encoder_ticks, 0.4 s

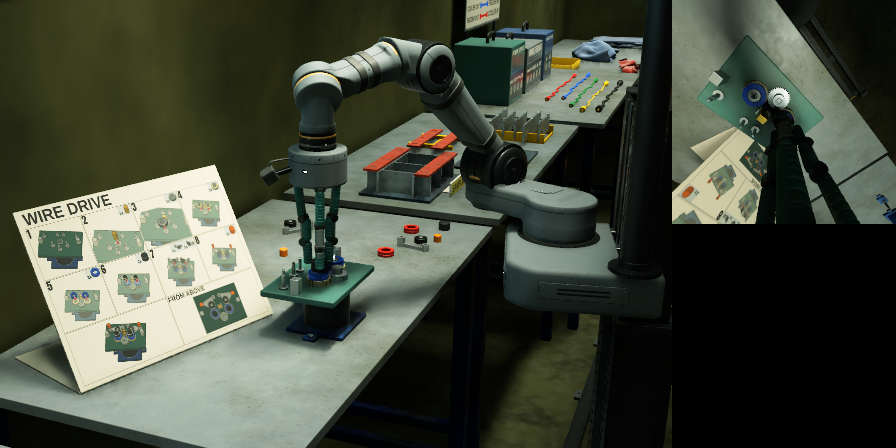R joints 35 -81 35 68 -28 92 123, 481 222 142, -1 -1 -100, -97 25 1, 27. Torso joints 715. Base. Camera 181 1736 699, 17 -94 -31, -98 -18 1
2441,1122,2451,2821,1734,3100,3453,27,715,0,0,2048

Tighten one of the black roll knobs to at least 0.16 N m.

2464,1096,2461,2802,1728,3104,3648,42,716,0,0,2048
